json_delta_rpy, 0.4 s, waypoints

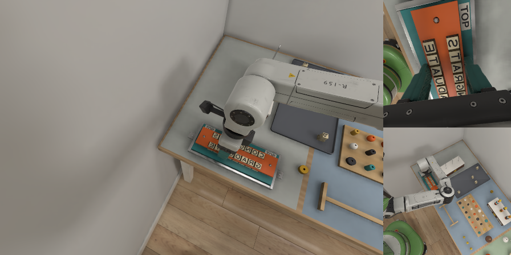R 704 138 844, 0 0 -100, 97 -26 0, 58. Base. Head 11 64. Camera 503 207 1350, 43 8 -90, 19 -98 0

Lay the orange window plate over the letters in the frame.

{"arm": {"position": {"x": -0.4, "y": -0.1, "z": -8.9}, "rotation": {"roll": 0.0, "pitch": -0.1, "yaw": 0.0}, "grip": 0.74}, "head": {"pan": 0.2, "tilt": -0.1}}
